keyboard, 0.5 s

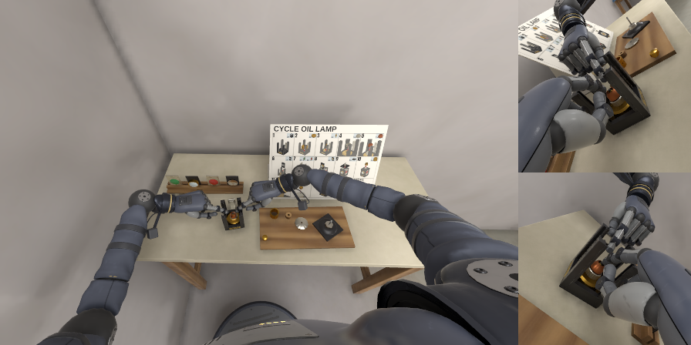R -22 656 362, -37 93 -6, -92 -37 -16, 0, tips 33 78 94, 29 110 121, 5 40 64, -10 37 59, -22 38 55. L -175 653 331, 37 93 9, -90 38 -23, 0, tips 32 -78 95, 28 -109 121, 5 -40 64, -10 -38 59, -22 -37 55. Camera 708, 0 78 63, 100 0 0

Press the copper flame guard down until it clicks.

R> a1 f2 w1 L> d3 f4 w1 e1
